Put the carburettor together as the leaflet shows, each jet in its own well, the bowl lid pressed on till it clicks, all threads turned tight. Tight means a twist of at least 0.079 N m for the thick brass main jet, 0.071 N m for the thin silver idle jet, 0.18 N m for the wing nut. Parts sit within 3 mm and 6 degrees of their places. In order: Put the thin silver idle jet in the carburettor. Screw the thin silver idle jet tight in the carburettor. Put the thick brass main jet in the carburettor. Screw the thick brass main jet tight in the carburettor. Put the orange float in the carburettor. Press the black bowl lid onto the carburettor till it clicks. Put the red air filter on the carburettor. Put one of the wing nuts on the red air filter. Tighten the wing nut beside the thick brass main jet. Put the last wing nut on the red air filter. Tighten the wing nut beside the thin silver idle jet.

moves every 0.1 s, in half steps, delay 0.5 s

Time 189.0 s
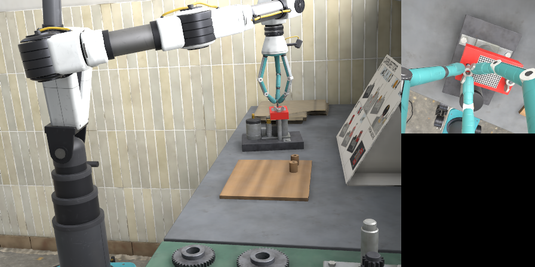C515 R555582637501600500472500404009t500489699i509506699m492505699e493517571

hold
R496502502
R496506502500506500500t501511496i487488494m510495496
R496506502500542500500
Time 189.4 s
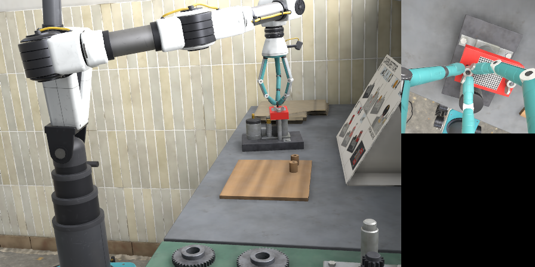C515 R555583637501600500472501404009t500489699i509506699m492505699e494517571

R498504503500582500500
R498500503500614500500
R498500503500628500500t501511497i486491494m509492496
R499500504500634500500t501509497i487494495m506491497
R499500504500636500500t501507498i488497496m503491498
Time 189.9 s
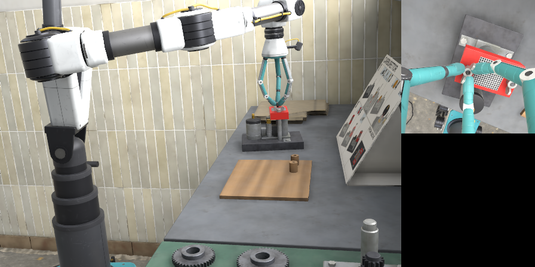C515 R555584637501600500467501406009t500488699i510505699m492506699e494518571

R499500504500636500500t501507498m503490498
R499500504500636500500t501508497i486495495m505489497
R499500504500636500500t501510497i485494495m507488496
R501500506500636500500t501511497i484494494m509487495
